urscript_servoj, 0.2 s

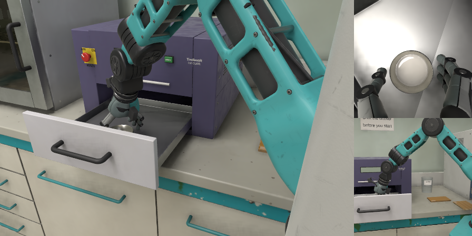R joints -16 36 101 0 18 87, 583 163 62, 40 12 -91, 32 -95 2, 88, tips 0 -54 122, 19 46 124, 0 48 124, -19 50 124. Camera -105 272 431, 83 -34 -45, -38 -92 -1
servoj([-0.2804, 0.6362, 1.7615, -0.0043, 0.3163, 1.5252])
rq_move(43)
set_thumb([0.000, -0.054, 0.122])
set_index([0.019, 0.046, 0.124])
set_middle([0.000, 0.048, 0.124])
set_ring([-0.019, 0.050, 0.124])

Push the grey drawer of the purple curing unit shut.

servoj([-0.3149, 0.5902, 1.6920, 0.0442, 0.4766, 1.4739])
rq_move(25)
set_thumb([0.000, -0.057, 0.122])
set_index([0.019, 0.054, 0.123])
set_middle([0.000, 0.054, 0.124])
set_ring([-0.019, 0.054, 0.123])
